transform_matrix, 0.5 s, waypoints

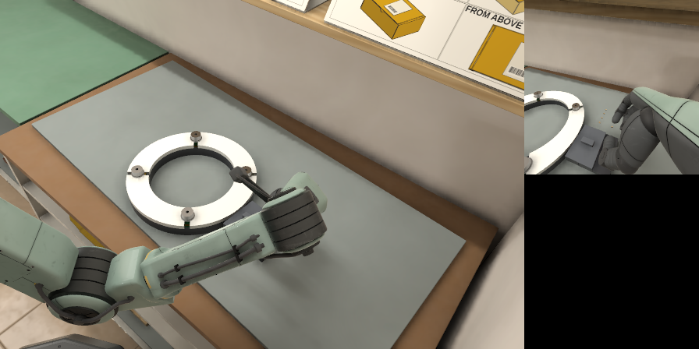R 574 -241 887, -1 47 -88, 100 1 0, 16, tips 22 32 128, 23 81 130, 8 52 90, -13 48 79. Base. Camera 168 -549 1510, 53 45 -72, 68 -73 5
matrix: -0.007 1.000 -0.008 0.574 0.881 0.010 0.473 -0.241 0.473 -0.004 -0.881 0.887; gripper: 0.016; thumb: 0.022 0.032 0.128; index: 0.023 0.081 0.130; middle: 0.008 0.052 0.090; ring: -0.013 0.048 0.079
base: 0.000 0.000 0.000

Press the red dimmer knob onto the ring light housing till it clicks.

done
